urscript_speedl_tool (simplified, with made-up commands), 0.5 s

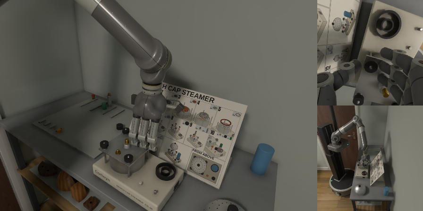R -6 402 536, 0 100 0, -32 0 -95, 35, tips 0 -30 176, 30 28 178, 0 28 178, -30 28 178. Base. Camera 1342, 3 45 89, 100 -7 0

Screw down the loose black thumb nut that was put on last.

speedl(in_tool([0.002, 0.003, -0.017, 0.00, 0.00, -1.85]), a=5)
rq_move(196)
set_thumb([0.000, 0.000, 0.000])
set_index([0.000, 0.000, 0.000])
set_middle([0.000, 0.000, 0.000])
set_ring([0.000, 0.000, 0.000])
set_base([0.000, 0.000, 0.000])
